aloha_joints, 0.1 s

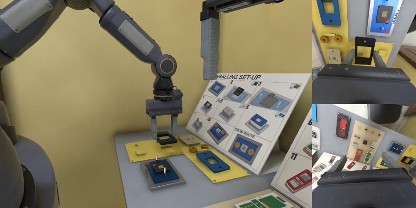R joints 8 -4 -2 110 -21 71 -4, 335 -335 1078, 0 0 -100, 0 100 0, 110. L joints -34 60 -18 81 -4 49 93, 513 -2 871, 0 1 -100, -91 41 0, 55. Torso joints 535. Base. Camera 125 -402 1078, 65 74 -18, 75 -67 -2
[-0.600, 1.048, -0.311, 1.412, -0.076, 0.849, 1.620, 0.50, 0.142, -0.061, -0.038, 1.922, -0.367, 1.238, -0.066, 1.00, 0.535, 0.000, 0.000, 0.000]

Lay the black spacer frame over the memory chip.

[-0.722, 1.036, -0.303, 1.514, -0.062, 0.800, 1.730, 0.45, 0.142, -0.062, -0.038, 1.921, -0.367, 1.239, -0.066, 1.00, 0.535, 0.000, 0.000, 0.000]
